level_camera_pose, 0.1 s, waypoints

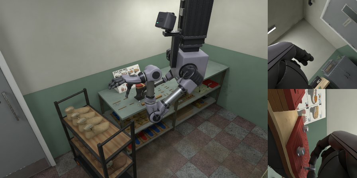R 178 1027 1762, 60 64 48, -45 -22 86, 4, tips 16 32 109, 22 56 110, 5 44 68, -12 41 60, -27 39 54. L -103 499 767, -61 75 -25, 76 64 7, 96, tips 15 12 123, 26 -105 124, 5 -106 125, -16 -106 122, -40 -102 103. Base. Camera 1232, -2 54 84, 100 3 0
R545757690560564548455478586004t500500500i500500500m500500500r500500500l500500500 L474625442439575475576564507096t500500500i500500500m500500500r500500500l500500500 B500500500

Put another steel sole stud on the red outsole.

R544758690560564548455478586000t501503499i500497498m500500498 L474625442439575475577564507096
